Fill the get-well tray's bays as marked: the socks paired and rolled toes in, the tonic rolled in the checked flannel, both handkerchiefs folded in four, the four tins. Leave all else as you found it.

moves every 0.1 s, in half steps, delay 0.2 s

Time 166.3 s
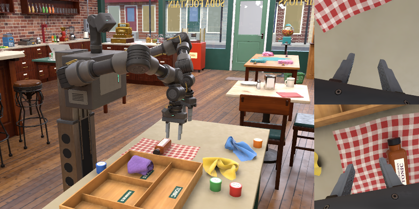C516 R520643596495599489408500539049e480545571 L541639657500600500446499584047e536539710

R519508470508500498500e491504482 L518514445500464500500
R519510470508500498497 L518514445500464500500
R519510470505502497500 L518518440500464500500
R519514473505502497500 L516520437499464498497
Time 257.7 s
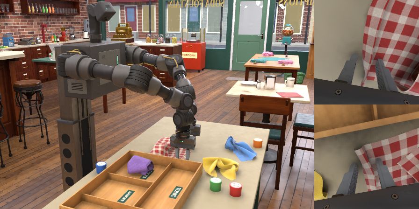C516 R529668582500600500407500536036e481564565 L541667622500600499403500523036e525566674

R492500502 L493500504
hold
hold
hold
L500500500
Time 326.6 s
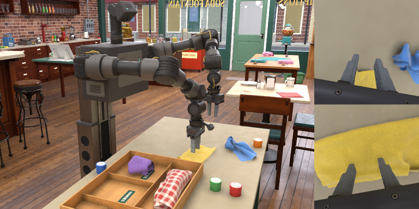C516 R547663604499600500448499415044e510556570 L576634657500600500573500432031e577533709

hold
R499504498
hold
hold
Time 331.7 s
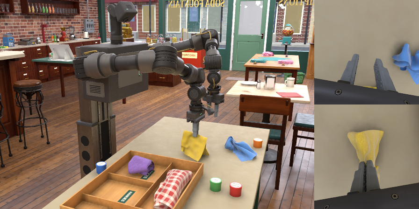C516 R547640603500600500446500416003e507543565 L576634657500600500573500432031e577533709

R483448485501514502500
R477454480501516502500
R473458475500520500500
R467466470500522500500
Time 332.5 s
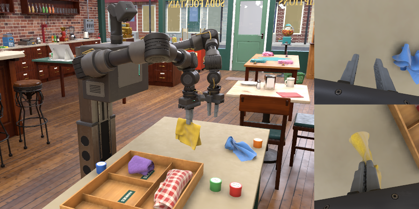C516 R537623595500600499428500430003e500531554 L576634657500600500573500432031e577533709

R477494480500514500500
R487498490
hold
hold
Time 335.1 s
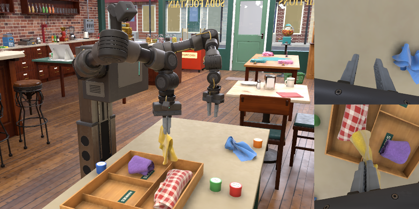C516 R509618547500600500401500487003e461527517 L576633657500600500573500432031e577533709

R471502434499524498500
R471502434499524498500
R471502434499522498500
R471504434499522498500
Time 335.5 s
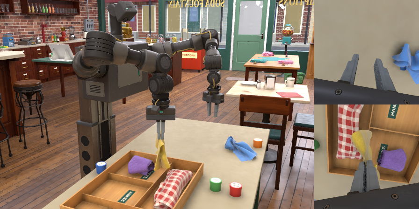C516 R503619534500600500400500504003e450528512 L576634657500600500573500432031e577533709

R471506437499522498500
R469510435499524498500
R468512436499524498500e452510487
R468518439499522496500e457510490
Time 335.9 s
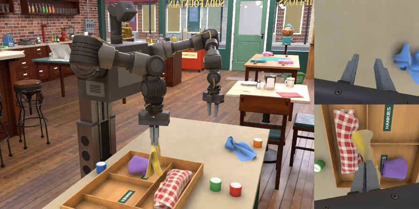C516 R497620520501600499402501520003e440531508 L576634657500600500573500432031e577533709

R470526445498518494500e456520489
R472540458498514494500e458542485
R472554471496510495500e463548486
R471562489496506495500e463540488
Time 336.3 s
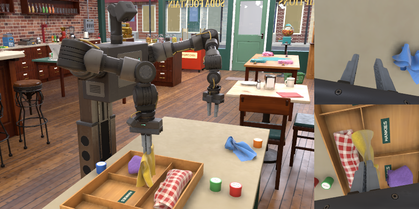C516 R489624507504600498407505536003e428537505 L576634657500600500573500432031e577533709

R468564505497502492500e464534493
R465558514497500492500e459538494
R461554518498500494500e455538495
R455550520498500494500
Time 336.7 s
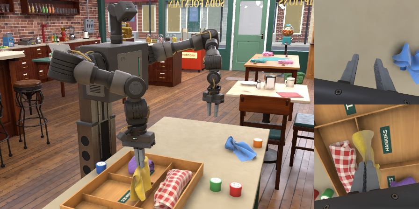C516 R484636505507600496408508539003e423543504 L576634657500600501573500432031e577533709

R452548520498500494500
R449546522499500496500e442540500
R449544522499500496500
R446542522
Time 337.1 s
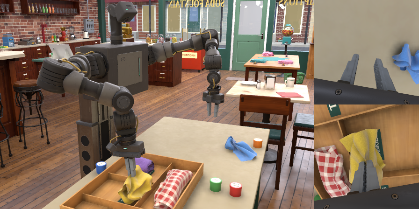C516 R474648509512599494409513539003e411552503 L576633657500600500573500432031e577533709

R446542522499500496500
R446540522
R444538523498500497500
R456528519
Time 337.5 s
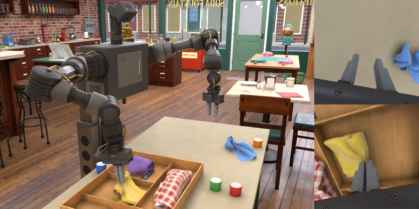C516 R465655513514599494409515538003e403557504 L576633657500600500573500432031e577533709

R468520515
R485510507502500499500
hold
hold
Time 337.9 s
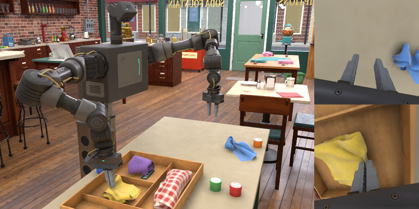C516 R455662517515599493409517538003e394560506 L576633657500600500573500432031e577533709

R500498500
hold
hold
R495500504500500500510
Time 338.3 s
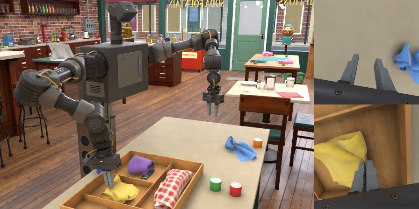C516 R455662517516599493409517538003e394560506 L576634657500600500573500432031e577533709

R491500505500500500515
R488500504
R488500504500500500506
R487500505
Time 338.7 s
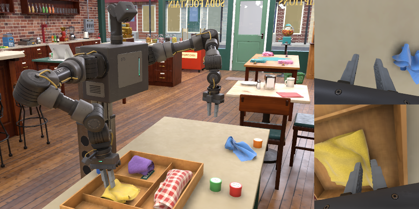C516 R454662518516599493409517538018e393561506 L576634657500600500573500432031e577533709

R488500507500500500504
R489498506
R491498505
R492498503
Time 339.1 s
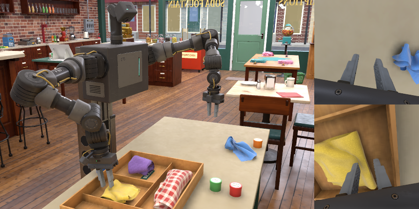C516 R451662519516598493409517538028e390561507 L576633657500600500573500432031e577533709

R496496501
R497484500
R498466501500500500503
R501444502500500503500
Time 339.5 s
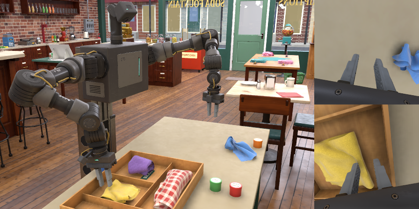C516 R450661519516598493409517538028e388560508 L576634657500600501573500432031e577533709

R507432502502498506500
R515428503505496509500
R525430506504496512500
R535434506503494513500
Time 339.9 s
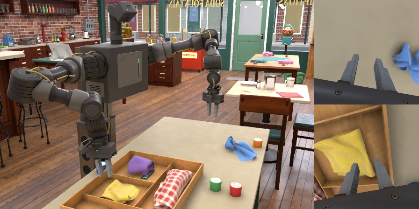C516 R451648520513599495408514537031e388558508 L576633657500600500573500432031e577533709

R545440508503492513500
R552448515504490512500e583458483
R558454518505488509500e588446489
R563462519503486508500e593438496
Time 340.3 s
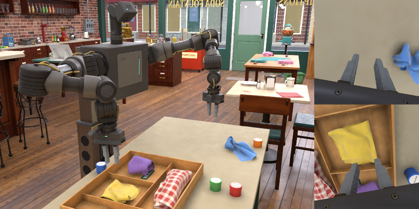C516 R459635522505600498406506533031e402551504 L576633657500600501573500432031e577533709

R563470519501486507500e594448500
R552480518501490504500e571466503
R538488513501494502500
R519494505501496502500
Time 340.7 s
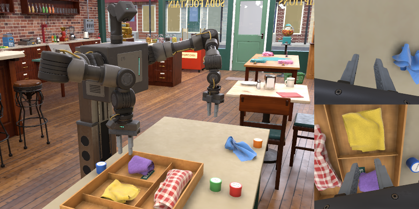C516 R471629525501600499403501525031e416542504 L576634657500600501573500432031e577533709

hold
hold
hold
hold
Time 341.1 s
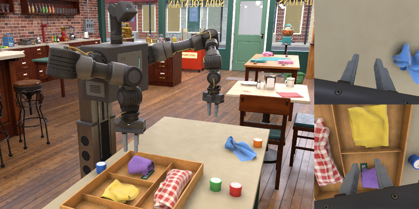C516 R474628526499600500403500522031e422539504 L576633657500600500573500432031e577533709

R511498507500502500500 L508500497498492501500
R522496516500506500500 L514500492498484501497
R536496523500510500500 L522500486498474501500
R545496528500512500500 L526502485500468500500e500502484
R549494530500512500500 L529504482500464500500e501504482
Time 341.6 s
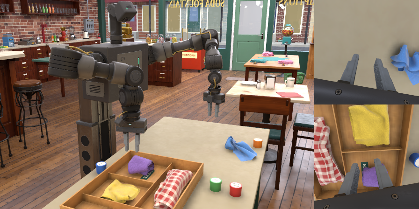C516 R476628527500600500403500524031e425539504 L577633656500600500577500436031e577534709

R549494530500514500497 L530504479498464501500e501506482
R552494531500516500500 L528504478498462501500e502512483
R553496532500516500500 L531504478497462500500
R553496532500516500500 L531504478499464498500
